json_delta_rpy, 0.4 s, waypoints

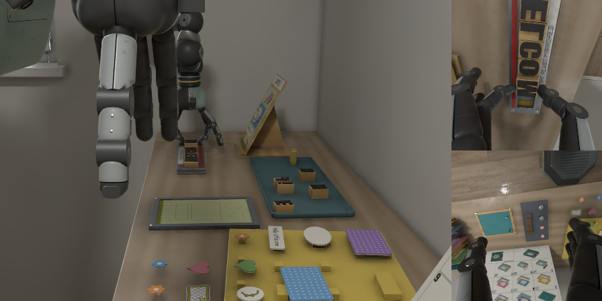R 366 -481 292, 0 0 -100, 0 100 0, 126, tips 0 -75 145, 23 74 147, 0 74 147, -23 74 147. L 360 515 44, 2 0 -100, -100 -5 -2, 31, tips 0 26 145, 23 -78 145, 0 -23 146, -23 -79 145. Base. Camera 434 -887 398, 1 96 -26, 100 -1 1

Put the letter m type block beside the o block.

{"right": {"position": {"x": -0.1, "y": -0.6, "z": -0.2}, "rotation": {"roll": 0.0, "pitch": -0.1, "yaw": 0.0}}, "left": {"position": {"x": -0.4, "y": -1.3, "z": -7.9}, "rotation": {"roll": 0.0, "pitch": 0.3, "yaw": 0.3}, "grip": 0.13, "thumb": {"thumb_x": 0.0, "thumb_y": -6.8, "thumb_z": -1.7}, "index": {"index_x": 0.0, "index_y": -0.1, "index_z": -0.1}, "middle": {"middle_x": 0.0, "middle_y": 10.5, "middle_z": -2.7}, "ring": {"ring_x": 0.0, "ring_y": 0.1, "ring_z": 0.1}}, "base": {"forward": -0.1, "left": -0.5, "turn_left": 0.0}}
